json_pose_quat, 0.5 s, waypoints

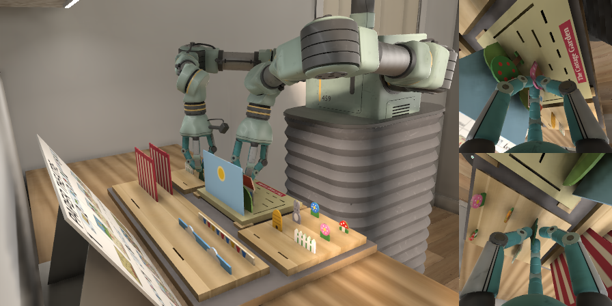R 459 -181 78, 0 0 -100, 100 0 0, 14, tips 0 -15 147, 13 8 147, -13 7 146. L 411 -4 85, 24 0 -97, -97 -1 -24, 2, tips 0 9 147, 7 -5 146, -7 -6 146. Base. Camera 878 736 408, -47 -83 -28, -86 50 -4
{"right": {"position": [0.459, -0.181, 0.078], "rotation": [0.001, -0.707, -0.707, -0.001], "gripper": 0.014, "thumb": [0.000, -0.015, 0.147], "index": [0.013, 0.008, 0.147], "middle": [-0.013, 0.007, 0.146]}, "left": {"position": [0.411, -0.004, 0.085], "rotation": [0.085, -0.705, 0.698, -0.088], "gripper": 0.002, "thumb": [0.000, 0.009, 0.147], "index": [0.007, -0.005, 0.146], "middle": [-0.007, -0.006, 0.146]}, "base": [0.000, 0.000, 0.000]}

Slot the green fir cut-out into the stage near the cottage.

{"right": {"position": [0.457, -0.181, 0.077], "gripper": 0.002, "thumb": [0.000, -0.009, 0.147], "index": [0.008, 0.004, 0.147], "middle": [-0.009, 0.005, 0.146]}, "left": {"position": [0.413, -0.004, 0.086], "gripper": 0.008, "thumb": [0.000, 0.014, 0.146], "index": [0.012, -0.007, 0.146], "middle": [-0.012, -0.007, 0.146]}}
